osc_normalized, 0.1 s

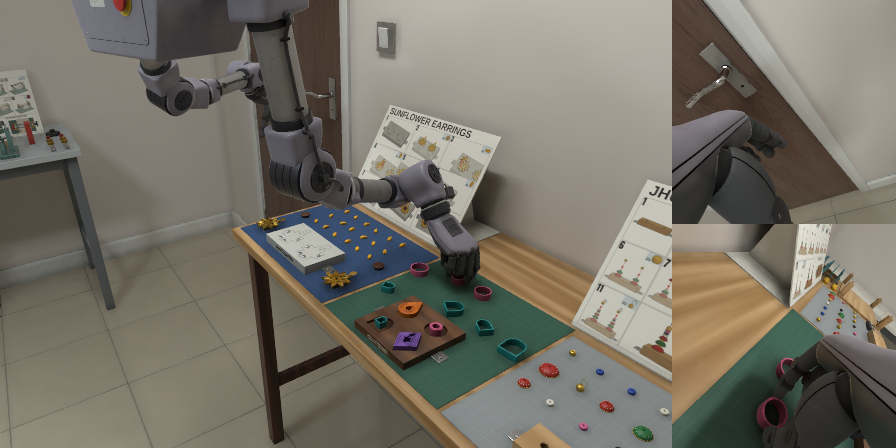R 381 -388 22, 0 0 -100, -16 -99 0, 15, tips 15 25 124, 22 65 125, 5 44 72, -11 40 64, -27 38 58. L 593 425 159, 0 0 -100, -100 0 0, 96, tips 15 12 123, 26 -105 124, 5 -106 125, -16 -106 122, -40 -102 103. Base. Camera -482 -837 614, 66 61 -44, 67 -74 -3

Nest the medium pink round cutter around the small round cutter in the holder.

[-0.023, -0.006, 0.051, 0.000, 0.000, 0.000, 1.00, 0.000, 0.000, 0.000, 0.000, 0.000, 0.000, 0.000, 0.000, 0.000, 0.000, 0.000, 0.000, 0.000, 0.000, 0.000, 0.000, 0.000, 0.000, 0.000, 0.000, 0.000, -1.00, 0.000, 0.000, 0.000, 0.000, 0.000, 0.000, 0.000, 0.000, 0.000, 0.000, 0.000, 0.000, 0.000, 0.000, 0.000, 0.000, 0.000, 0.000]
